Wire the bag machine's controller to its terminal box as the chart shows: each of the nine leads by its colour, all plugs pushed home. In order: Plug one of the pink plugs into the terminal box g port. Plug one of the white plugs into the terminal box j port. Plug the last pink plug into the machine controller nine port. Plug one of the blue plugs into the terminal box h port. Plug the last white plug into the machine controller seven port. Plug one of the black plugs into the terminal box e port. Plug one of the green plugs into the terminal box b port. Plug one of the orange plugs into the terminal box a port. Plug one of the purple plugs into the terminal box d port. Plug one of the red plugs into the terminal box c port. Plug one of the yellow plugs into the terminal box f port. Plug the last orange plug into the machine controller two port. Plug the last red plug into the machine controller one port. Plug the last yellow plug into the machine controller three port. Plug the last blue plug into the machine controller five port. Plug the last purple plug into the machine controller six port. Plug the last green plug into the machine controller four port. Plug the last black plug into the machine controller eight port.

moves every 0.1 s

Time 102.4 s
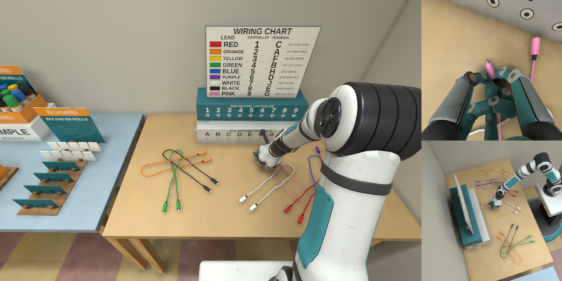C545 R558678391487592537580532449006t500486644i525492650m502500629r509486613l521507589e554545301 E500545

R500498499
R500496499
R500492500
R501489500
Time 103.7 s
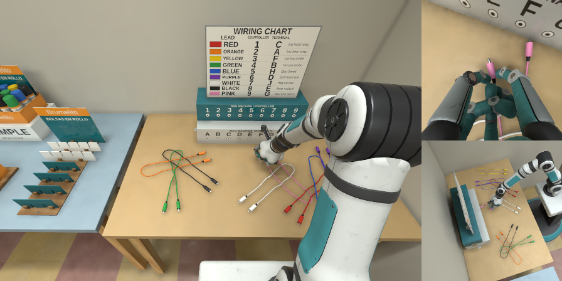C545 R558672391487592537580532449007t500484645i524492650m502500629r509486613l521507589e553542297 E500545

R506497503499506500500
R511496507498513499500
R515496509496518499500
R516496510496520499500
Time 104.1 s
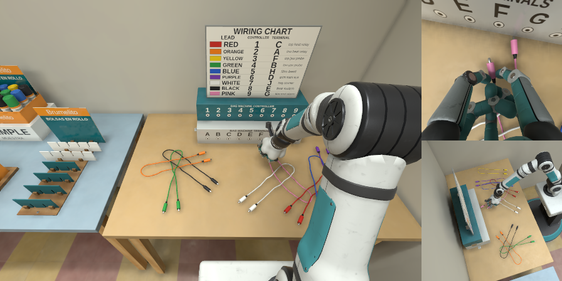C545 R562671393494593535570529435007t500484645i524492650m502500629r509486613l521507589e553543298 E500545

R517495511496520500500
R517495512496520500500
R517496513496520500500
R514497515497517500500
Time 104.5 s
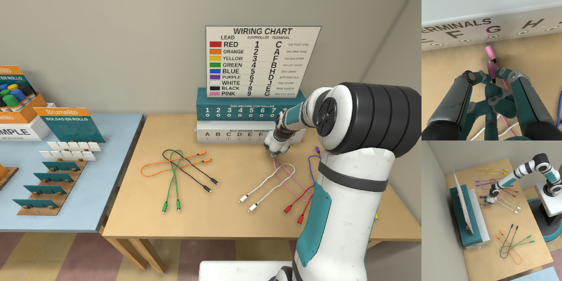C545 R571670400505596529544524414007t500484645i524492650m502500629r509486613l521507589e554546303 E500545

R509499515498510500500
R503500513499504500500
R500500507
R500499502
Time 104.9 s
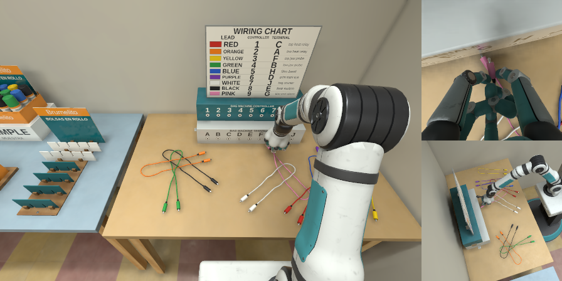C545 R572670404506596526539522410007t500485645i524492650m502500629r509486613l521507589e554549307 E500545

hold
hold
hold
hold
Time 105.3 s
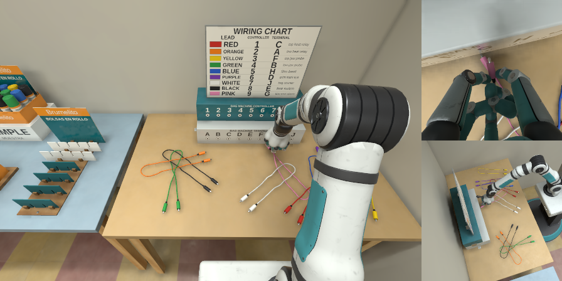C545 R572670404507596527539522411007t500485644i524492650m502500629r509486613l521507589e554549307 E500545

R501499503
R501499507
R500499508
R500499507
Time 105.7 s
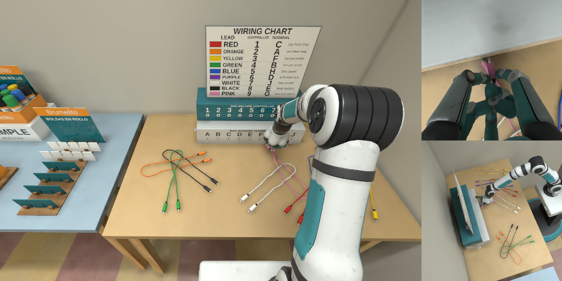C545 R572670407506596527539522411007t500485644i524492650m502500629r509486613l521507589e554550309 E500545

hold
hold
Rt500507496
Rt500509495
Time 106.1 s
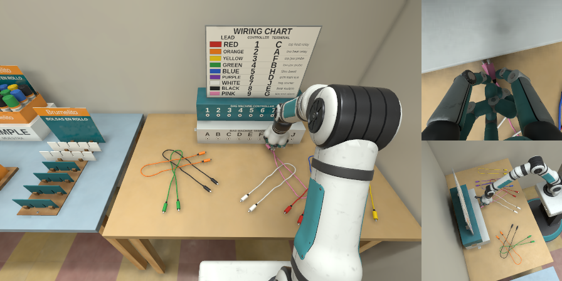C545 R572670408507596527539522411006t500487644i524493650m502500629r509486613l521507589e554550310 E500545

Rt500510495
Rt500505498
Rt500498500
Rt500494502
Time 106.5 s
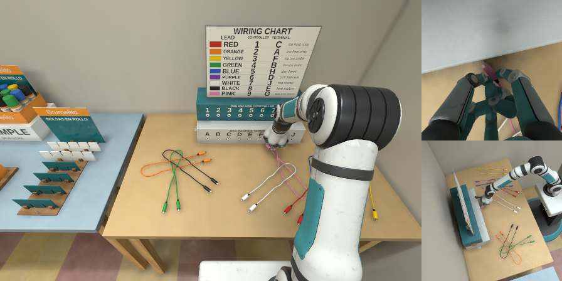C545 R572670408506596527539522411004t500489642i525492651m502500629r509486613l521507589e554550309 E500545

hold
R501499500
R501499501t500499500
Rt500498500
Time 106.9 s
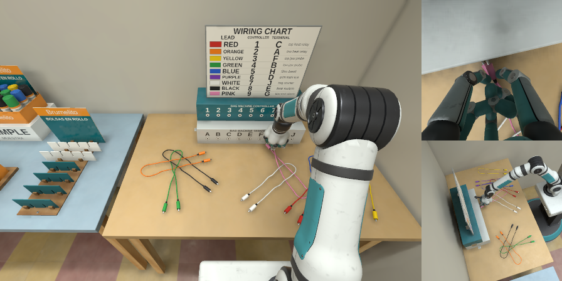C545 R573670408506596527539522411007t500485644i524492650m502500629r509486613l521507589e555550310 E500545

R500499501t500497501
hold
Rt500499500
Rt500501499
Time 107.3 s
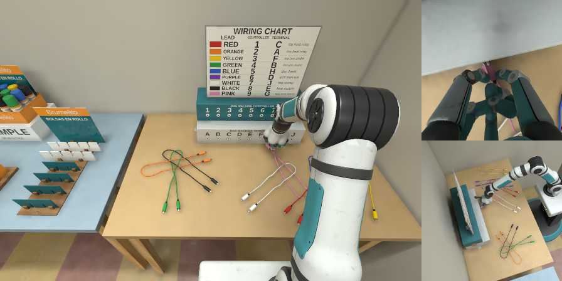C545 R572670409506596527539522411009t500482645i523493650m502500629r509486613l521507589e555551310 E500545

hold
hold
R501499494
R501499489
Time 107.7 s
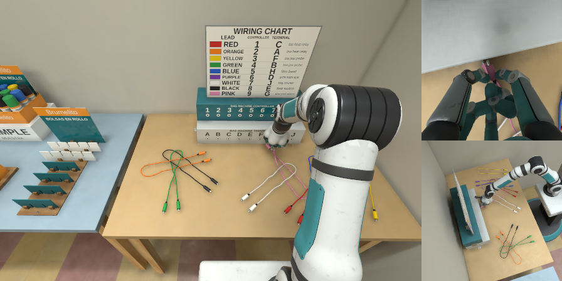C545 R573670407507596527539522411009t500482644i523493650m502500629r509486613l521507589e555550309 E500545

R500499488
R500499490
R500499494
hold
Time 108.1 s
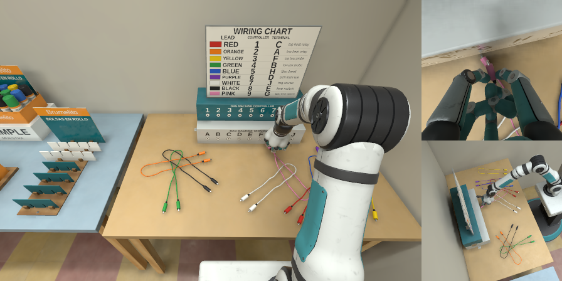C545 R572670404507596527539522411009t500482644i523493650m502500629r509486613l521507589e554548307 E500545

hold
hold
hold
hold
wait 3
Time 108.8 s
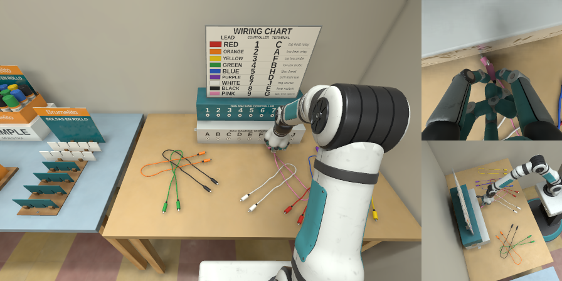C545 R572670404506596527539522411009t500482644i523493650m502500629r509486613l521507589e554549307 E500545

hold
hold
hold
hold
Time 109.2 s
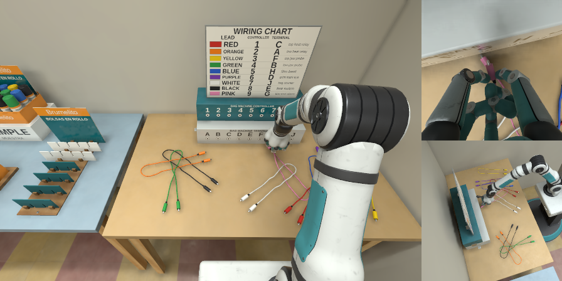C545 R572670404506596527539522411009t500482644i523493650m502500629r509486613l521507589e554549307 E500545

hold
hold
hold
hold
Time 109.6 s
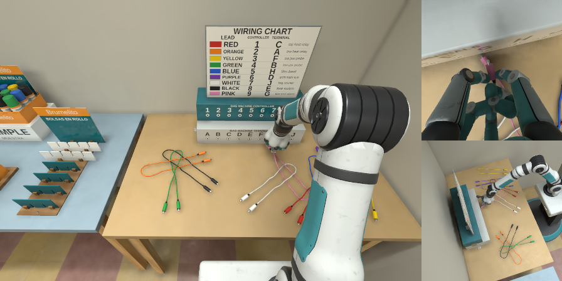C545 R572670404506596527539522411008t500482644i523493650m502500629r509486613l521507589e554549307 E500545

hold
hold
R495500490501498500500
R489501481503496500500
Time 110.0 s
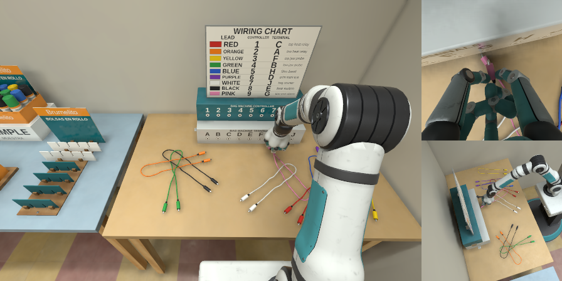C545 R571670403506596527540523411008t500482644i523493650m502500629r509486613l521507589e554548306 E500545

R486502476504494499500
R485503476503493499500
R486506477503493500500
R488510480502495500500
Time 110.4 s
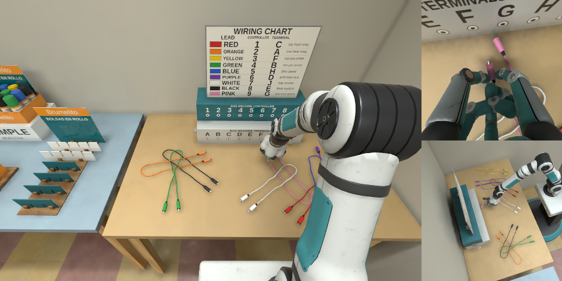C545 R565672393504594533549527417008t500482644i523493650m502500629r509486613l521507589e552543299 E500545

R493513488501497500500
R498513496
R500508499
hold
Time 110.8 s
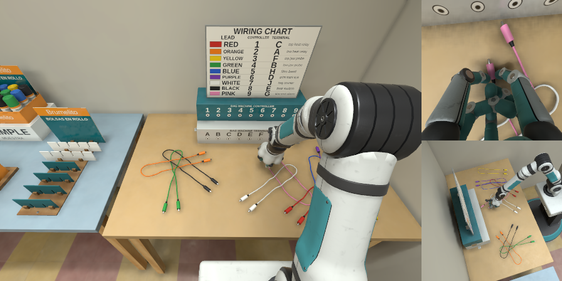C545 R563677390503594534551527418008t500482644i523492650m502500629r509486613l521507589e551544300 E500545

hold
R501499499
Rt500495500i501500500
Rt500494501i503499500
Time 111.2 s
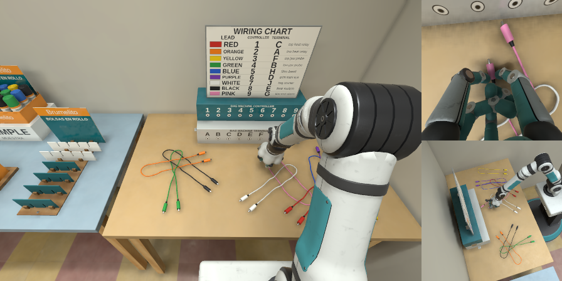C545 R563677391503594534551527418009t500482644i523492650m502500629r509486613l521507589e551544300 E500545

hold
Rt500494500i503499500m495497495r503498494
Rt500496500i503499500
Rt500499499i503499500
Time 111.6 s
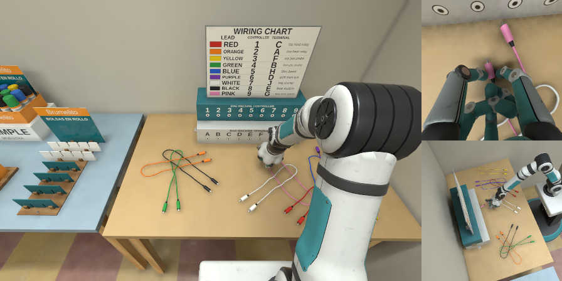C545 R563677391503594534551527418014t500474645i526491650m502500629r509486613l521507589e551544300 E500545

Rt500502499i503499500
Ri503499500
Ri503499500
hold
Ri502500500
Ri501500499
Ri500500499
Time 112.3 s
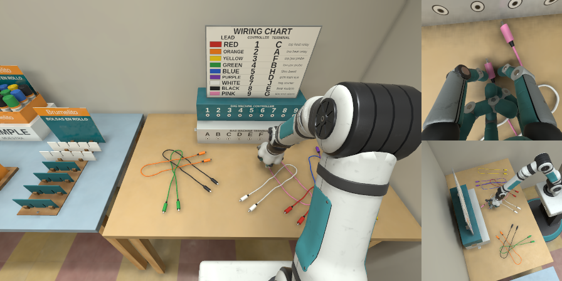C545 R563677391503594534551527418013t500476644i530490649m502500629r509486613l521507589e551544300 E500545

R500498499t500499501i498501498m493493490r504496489
R501490498501498500500i497501498
R502482496501496500500i497501498m493493490
R503480492503493500500m492494490r504497490
